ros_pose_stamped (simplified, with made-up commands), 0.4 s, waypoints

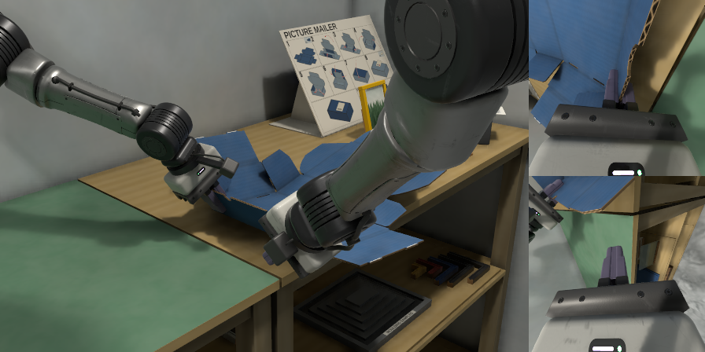R 96 -241 81, 50 54 -68, -23 -67 -71, 0. L 306 -74 47, 36 -37 -86, -73 47 -51, 3. Base. Camera -616 -434 488, 89 26 -37, 28 -96 -2
right_pose: {position: {x: 0.0962, y: -0.2410, z: 0.0812}, orientation: {x: -0.891, y: 0.209, z: -0.199, w: 0.350}}
right_gripper: {position: 0.0000}
left_pose: {position: {x: 0.3061, y: -0.0736, z: 0.0472}, orientation: {x: -0.447, y: 0.853, z: -0.257, w: 0.073}}
left_gripper: {position: 0.0027}
base: {forward: 0.0000, left: 0.0000, turn_left: 0.000}

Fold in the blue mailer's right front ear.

right_pose: {position: {x: 0.0947, y: -0.2595, z: 0.0727}, orientation: {x: -0.849, y: 0.279, z: -0.195, w: 0.404}}
left_pose: {position: {x: 0.3059, y: -0.0732, z: 0.0466}, orientation: {x: -0.448, y: 0.854, z: -0.256, w: 0.070}}
left_gripper: {position: 0.0000}
base: {forward: 0.0001, left: -0.0001, turn_left: 0.000}
